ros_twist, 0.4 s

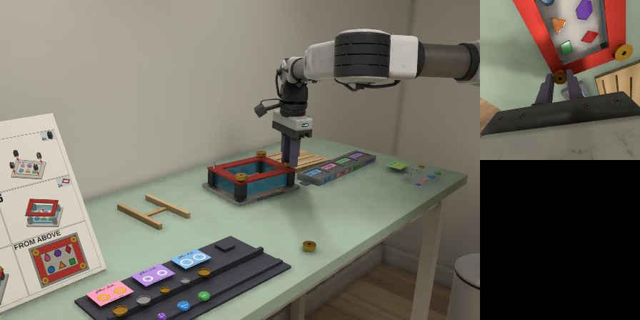R 726 96 78, 1 0 -100, 94 -34 1, 25. Base. Camera -21 1127 499, 63 -71 -32, -74 -67 3

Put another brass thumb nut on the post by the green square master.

twist: {linear: {x: 0.001, y: 0.002, z: -0.001}, angular: {x: 0.01, y: -0.01, z: -2.08}}
gripper: {position: 0.019}
cmd_vel: {linear: {x: 0.000, y: 0.000}, angular: {z: 0.000}}
